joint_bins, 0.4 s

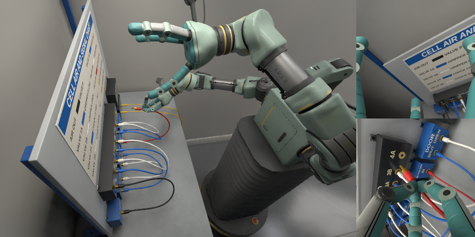R joints 69 40 -45 111 74 -112 -84, 650 -245 1109, 81 0 -59, -58 22 -79, 0, tips 0 -2 146, 5 6 147, -7 3 147. L joints 139 11 -95 67 -138 81 -51, 655 40 1535, 98 0 -17, 0 -100 0, 142, tips 0 82 147, 71 -41 147, -71 -41 147. Torso joints 360. Base. Camera 675 392 1732, -20 -64 -74, -97 21 8

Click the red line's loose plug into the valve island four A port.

122 122 123 102 100 164 74 110 128 129 126 127 127 124 129 128 125 128 128 128 128 128 128 128 255 128 128 128 128 128 128 128 128 128 128 128 128 128
